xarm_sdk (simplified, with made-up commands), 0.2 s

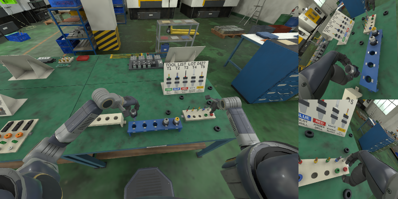R 485 -506 128, 0 1 -100, 80 -60 -1, 38, tips 15 21 124, 24 73 125, 7 73 126, -10 41 66, -21 39 59. L 454 61 230, 0 1 -100, -69 72 0, 23, tips 15 -28 124, 25 -67 125, 6 -66 125, -10 -43 56, -22 -42 51. Base. Camera 111 -8 741, 64 -6 -77, -9 -100 0
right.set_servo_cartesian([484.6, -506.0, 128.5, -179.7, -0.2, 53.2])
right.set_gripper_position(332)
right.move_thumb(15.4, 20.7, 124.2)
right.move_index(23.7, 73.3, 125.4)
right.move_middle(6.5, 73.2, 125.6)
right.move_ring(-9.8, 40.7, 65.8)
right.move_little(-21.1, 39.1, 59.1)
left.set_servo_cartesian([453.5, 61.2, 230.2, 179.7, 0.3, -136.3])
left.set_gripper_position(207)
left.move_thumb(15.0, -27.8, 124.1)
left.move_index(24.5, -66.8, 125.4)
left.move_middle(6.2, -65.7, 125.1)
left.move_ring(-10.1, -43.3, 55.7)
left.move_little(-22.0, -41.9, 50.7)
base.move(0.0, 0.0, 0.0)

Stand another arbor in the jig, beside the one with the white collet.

right.set_servo_cartesian([491.3, -547.2, 112.3, -180.3, -0.1, 46.2])
right.set_gripper_position(333)
right.move_thumb(15.5, 20.7, 124.2)
right.move_index(23.7, 72.9, 125.4)
right.move_ring(-9.8, 40.7, 65.3)
right.move_little(-21.2, 39.1, 59.0)
left.set_servo_cartesian([442.7, 3.8, 230.1, 180.2, 0.1, -148.8])
left.set_gripper_position(71)
left.move_thumb(17.5, -50.3, 116.6)
left.move_index(22.0, -53.8, 121.6)
left.move_middle(5.8, -57.4, 122.0)
left.move_ring(-10.2, -43.0, 55.7)
left.move_little(-21.4, -41.2, 51.4)
